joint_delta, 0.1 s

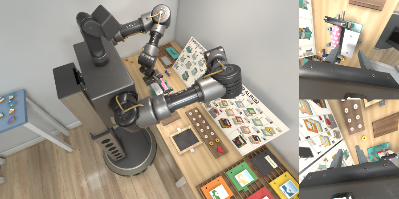R joints 108 15 -119 89 -66 19 79, 570 -158 211, -1 0 -100, -99 12 1, 40. L joints 106 -10 -117 138 -70 -20 -34, 338 60 153, 26 0 -97, -97 -2 -26, 58. Torso joints 784. Base. Camera 35 -554 1027, 21 50 -84, 90 -43 -4

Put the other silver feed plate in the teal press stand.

R499497499496499502499500 L550584517514531548512512 B500500500
